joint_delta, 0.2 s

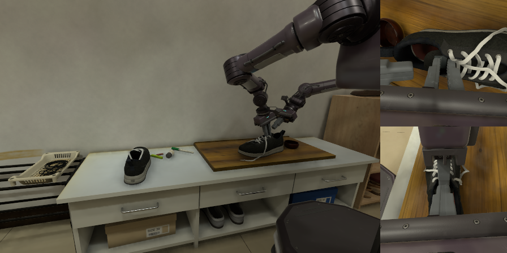R joints 61 32 -83 73 -52 24 -153, 500 -3 562, -14 75 -64, 98 18 1, 0. L joints 62 29 -83 81 -64 -9 144, 492 39 524, 0 -35 -94, -18 92 -34, 11. Torso joints 471. Base. Camera -331 704 808, 94 -25 -25, -25 -97 2

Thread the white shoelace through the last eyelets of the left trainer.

R500500500500499501500501 L508491487491506509503500 B500500500
